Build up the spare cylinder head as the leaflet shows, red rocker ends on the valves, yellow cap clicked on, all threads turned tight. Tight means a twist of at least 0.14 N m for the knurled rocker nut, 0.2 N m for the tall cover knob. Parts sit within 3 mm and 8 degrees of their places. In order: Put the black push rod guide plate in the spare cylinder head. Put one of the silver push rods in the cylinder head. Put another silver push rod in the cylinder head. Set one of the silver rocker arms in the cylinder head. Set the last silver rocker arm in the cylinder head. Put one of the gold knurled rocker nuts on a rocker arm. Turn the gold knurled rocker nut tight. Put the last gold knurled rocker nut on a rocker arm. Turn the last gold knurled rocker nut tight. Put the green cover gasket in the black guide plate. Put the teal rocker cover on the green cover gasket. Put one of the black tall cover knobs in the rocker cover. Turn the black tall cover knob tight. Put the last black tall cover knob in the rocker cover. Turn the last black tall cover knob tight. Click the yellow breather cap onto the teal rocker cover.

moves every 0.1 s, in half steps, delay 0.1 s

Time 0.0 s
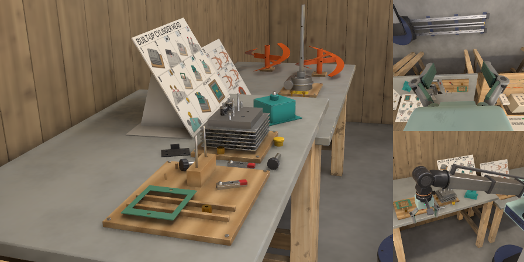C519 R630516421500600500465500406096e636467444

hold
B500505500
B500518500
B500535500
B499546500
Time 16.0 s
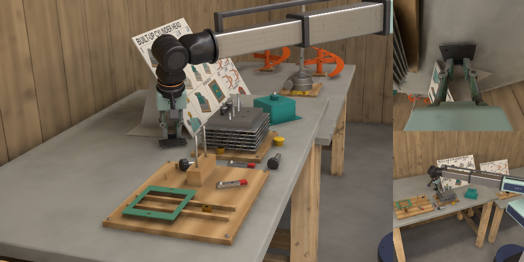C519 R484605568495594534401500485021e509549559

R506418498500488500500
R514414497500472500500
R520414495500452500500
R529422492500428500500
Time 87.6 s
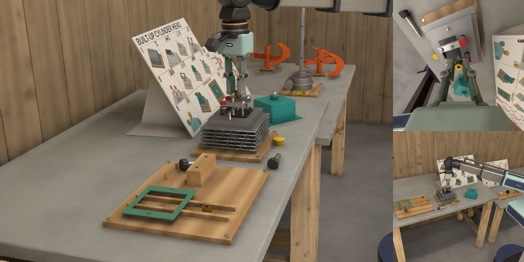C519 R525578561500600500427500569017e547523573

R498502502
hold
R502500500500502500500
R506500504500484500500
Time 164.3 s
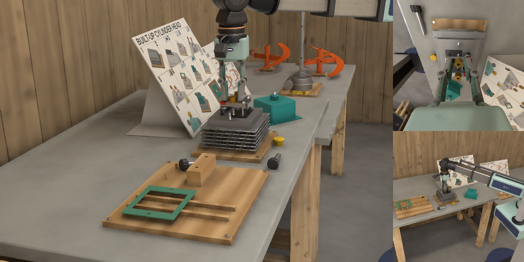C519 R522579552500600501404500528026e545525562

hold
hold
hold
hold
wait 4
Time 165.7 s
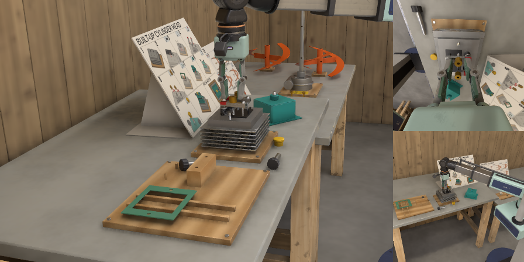C519 R522577552500600500404500528026e545523561

R466472448496502500500
R452480427496502500494
R439498408496502502500
R430514397496502502500
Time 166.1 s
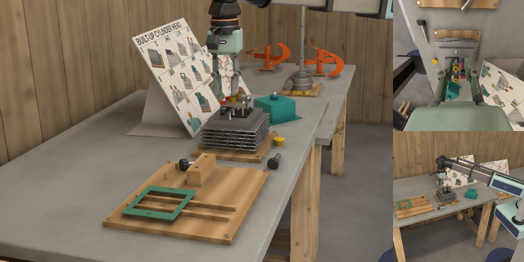C519 R516573542500600498404500529022e538520553

R425526389494502502500
R425534385494504500500
R423536383494504502500
R423536383494504502500
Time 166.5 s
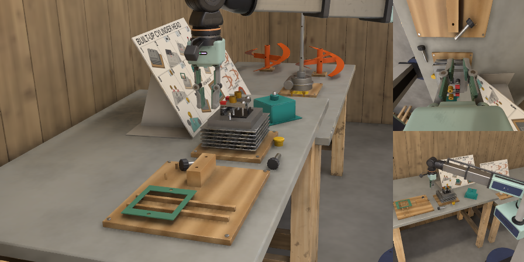C519 R504578525499600496405500530020e527523539

R423538383494502502500
R423538383494502502500
R423538383494502502500
R423538383494502502500
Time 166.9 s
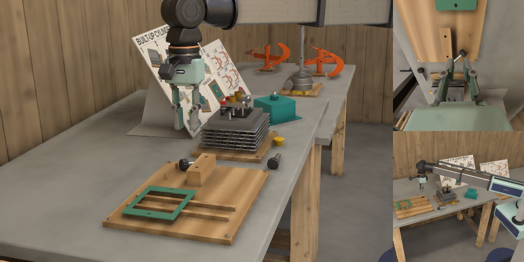C519 R492584507498600493405500531020e515528523

R425538385494504502500
R427538387494504502500
R430540393494502502500
R434544401494502502500
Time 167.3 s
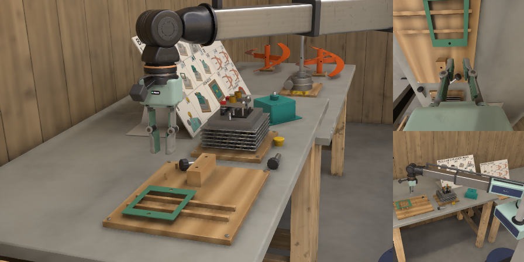C519 R481590489497600491406500533020e504534508

R445548416494502502500
R457544433
R471536458
R482526475
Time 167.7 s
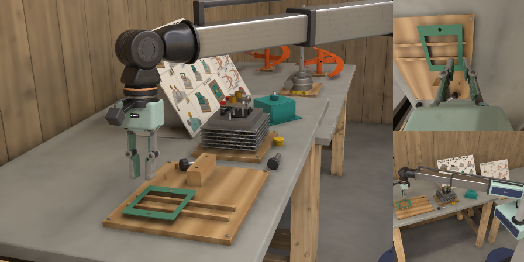C519 R473597477496599488406500534020e496540498

R491518489
hold
hold
hold
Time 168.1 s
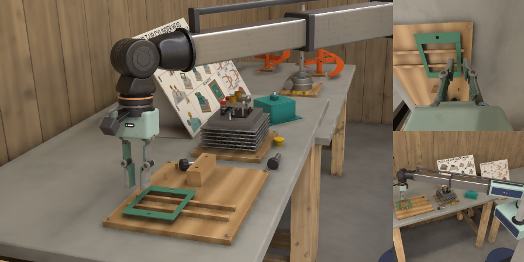C519 R472599476496599488406500534020e495542496

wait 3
R500502500
R500508500
R500516498
R498522498
R498526498
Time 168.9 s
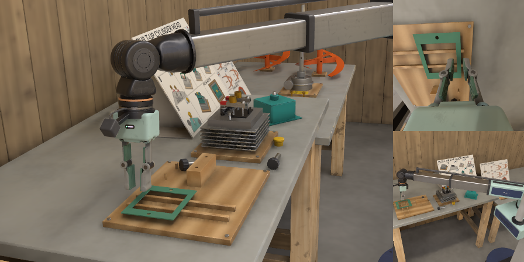C519 R472600476496599488406500534020e495544496

R498524500
R500520500
R500516500
hold
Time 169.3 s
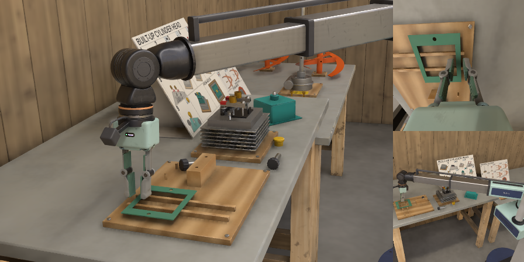C519 R472604476496599488406500534020e495547496

hold
hold
R500500500500500500480
hold
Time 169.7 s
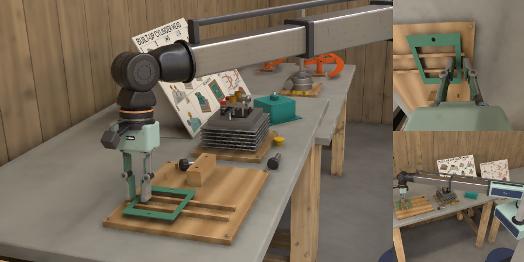C519 R472605476496599488406500534020e495547496

R500500500
hold
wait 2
R500494500
R502484502
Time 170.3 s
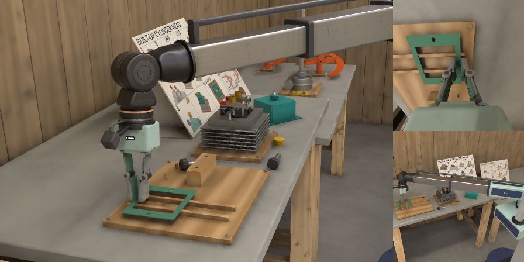C519 R472605476496599488406500534010e495547496

R507466512
R512450525
R522438547
R531432568
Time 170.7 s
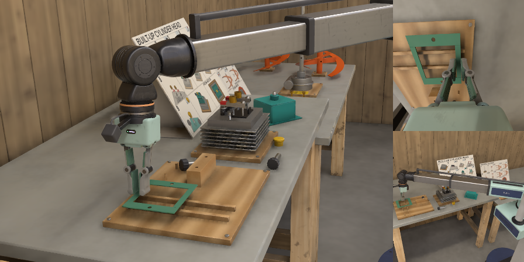C519 R473601477496599488406500534010e496544497

R543434589
R552440604
R557444614
R561450620
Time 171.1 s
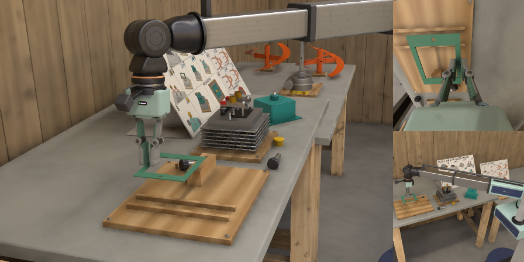C519 R479590491495599488406500534010e505533513

R562454624
R562454624
R562454626
R562456626
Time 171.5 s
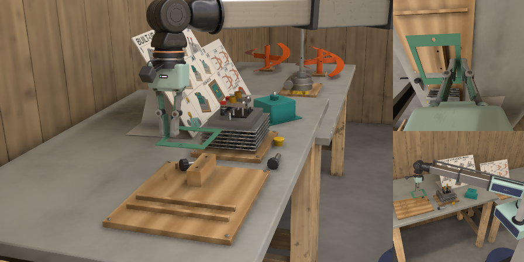C519 R489582511495599488406500534010e515527531

R562454624
R562454624
R562456624
R562458624
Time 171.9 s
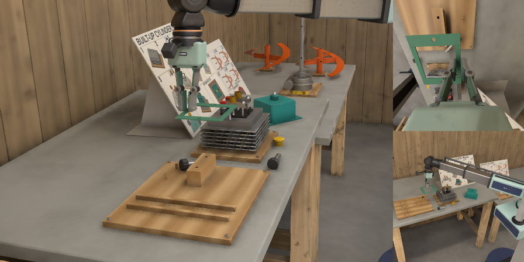C519 R498575530495599488406500534010e525520549

R560460624
R559468620
R554482610
R547498595
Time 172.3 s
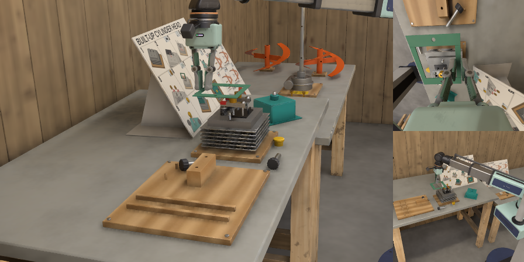C519 R507569549496599488406500534010e534516567

R535516572
R524528550
R514528529
R507524514
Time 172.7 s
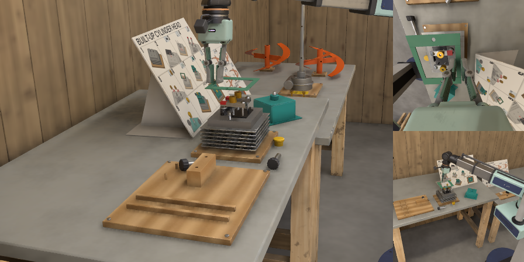C519 R513571560496599488406500534010e539519575

R502514506
hold
hold
hold
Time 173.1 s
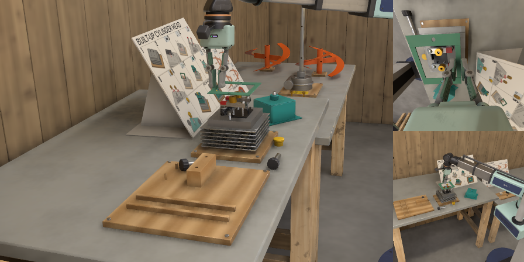C519 R513573562496599488406500534010e540520575

hold
R500504500
R500510500
R500520500
R502532500
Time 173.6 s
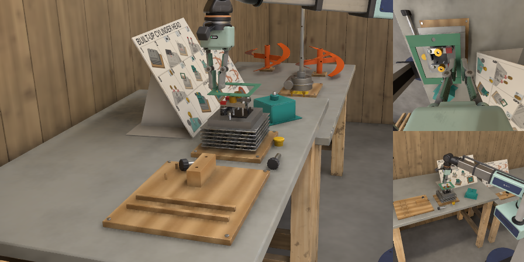C519 R513574562496599488406500534010e540521576

R502540500
R502546500
R500544500
R500540500
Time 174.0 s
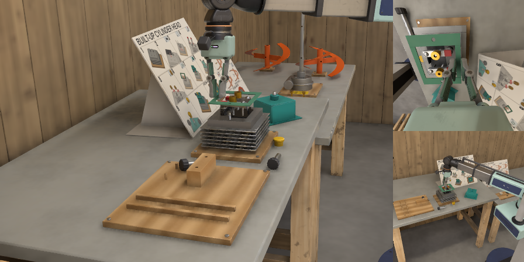C519 R514581562496599488406500534010e540527576

R500536500
R500530500
R500524500
R500520500
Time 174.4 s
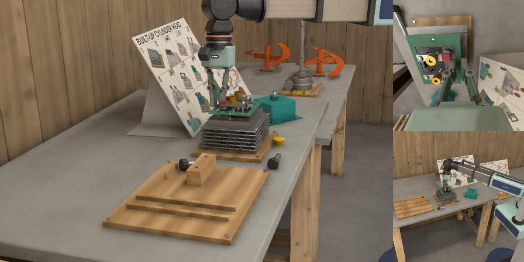C519 R514586562496599488406500534010e540531576

R500514500
R500510500
hold
hold
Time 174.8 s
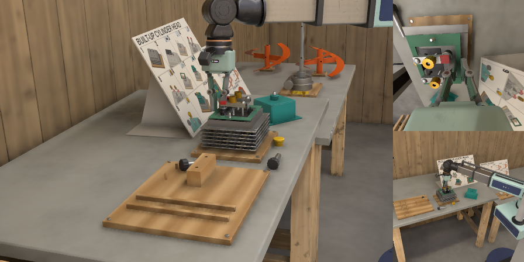C519 R514588562496599488406500534010e540533576

hold
hold
R500500500500500500510
R500500500500500500505
hold
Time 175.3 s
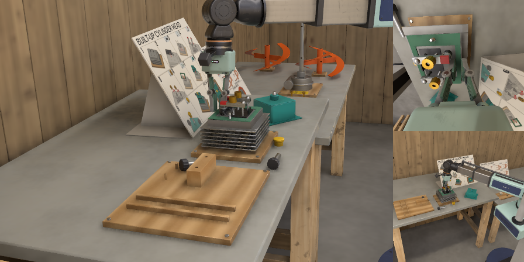C519 R513589562496599488406500534017e540533575

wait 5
R502500502
hold
hold
R502494502
R502484502
R500468502
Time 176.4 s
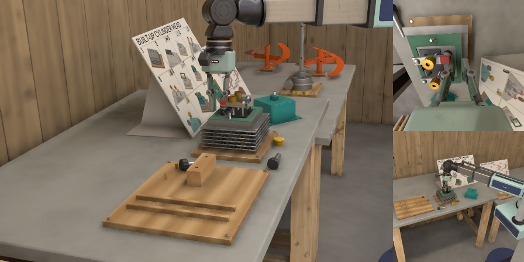C519 R514588562496599488406500534015e540533576

R502452504
R507442510500504498500
R515436519502508498500
R531442538502516498500
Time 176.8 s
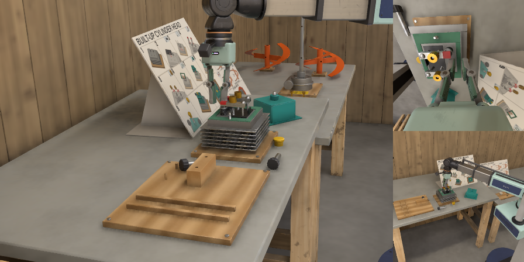C519 R514581562496599488406500535015e541526576

R549454560504522498500
R566470579506530498500
R579486594506538498540
R588498606508542495540
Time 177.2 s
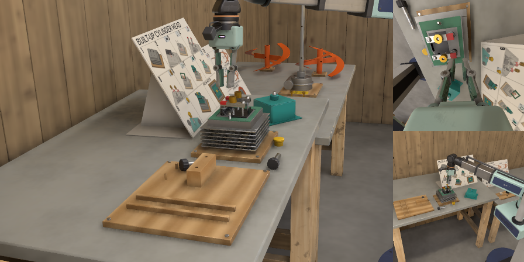C519 R522574572496599491411501546015e550521585

R593504611508544495540
R593508611508544495540
R593512611508544495540
R591516609506544494540
